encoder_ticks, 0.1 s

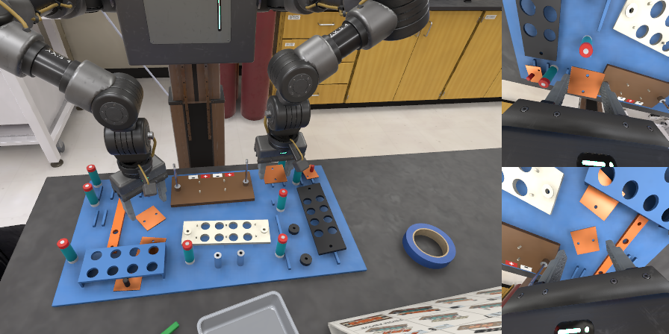R joints 99 14 -122 104 -59 1 141, 487 -131 60, 0 0 -100, 60 -80 0, 74. L joints 103 23 -121 110 -63 12 -3, 447 186 98, -17 0 -99, 5 -100 -1, 57. Torso joints 839. Base. Camera 1005 12 662, -71 14 -69, 15 99 5
3173,2210,656,3230,1379,2062,3649,74,3222,2311,670,3305,1336,2186,2018,57,839,0,0,2048

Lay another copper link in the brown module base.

3173,2212,656,3231,1380,2062,3648,74,3280,2271,709,3346,1317,2212,2091,47,839,0,0,2048
